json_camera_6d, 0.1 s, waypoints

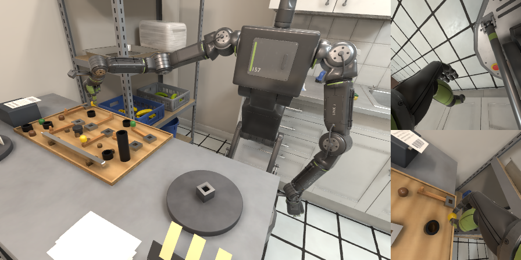R -506 -144 982, -8 85 53, -72 -42 56, 4, tips 14 32 124, 16 59 125, 6 43 65, -9 41 58, -21 41 52. L 523 401 1089, 41 7 91, -7 -99 11, 50, tips 15 -14 125, 21 -79 126, 4 -80 125, -12 -80 122, -28 -82 109. Base. Camera 1327, 7 -86 -51
{"right": {"position": [-0.506, -0.144, 0.982], "rotation": [-0.691, 0.332, -0.642, -0.718, -0.418, 0.557], "gripper": 0.004, "thumb": [0.014, 0.032, 0.124], "index": [0.016, 0.059, 0.125], "middle": [0.006, 0.043, 0.065], "ring": [-0.009, 0.041, 0.058], "little": [-0.021, 0.041, 0.052]}, "left": {"position": [0.523, 0.401, 1.089], "rotation": [-0.908, 0.112, 0.404, -0.074, -0.991, 0.108], "gripper": 0.050, "thumb": [0.015, -0.014, 0.125], "index": [0.021, -0.079, 0.126], "middle": [0.004, -0.080, 0.125], "ring": [-0.012, -0.080, 0.122], "little": [-0.028, -0.082, 0.109]}, "base": [0.000, 0.000, 0.000]}

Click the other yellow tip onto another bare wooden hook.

{"right": {"position": [-0.471, -0.134, 0.938], "rotation": [-0.538, 0.399, -0.743, -0.838, -0.348, 0.420], "gripper": 0.000, "thumb": [0.021, 0.069, 0.106], "index": [0.023, 0.025, 0.106], "middle": [0.006, 0.044, 0.063], "ring": [-0.009, 0.041, 0.057], "little": [-0.021, 0.041, 0.052]}, "left": {"position": [0.524, 0.402, 1.089], "rotation": [-0.908, 0.112, 0.403, -0.072, -0.991, 0.112], "gripper": 0.050, "thumb": [0.015, -0.014, 0.124], "index": [0.021, -0.079, 0.126], "middle": [0.004, -0.079, 0.125], "ring": [-0.012, -0.079, 0.122], "little": [-0.028, -0.082, 0.109]}, "base": [0.000, 0.000, 0.000]}
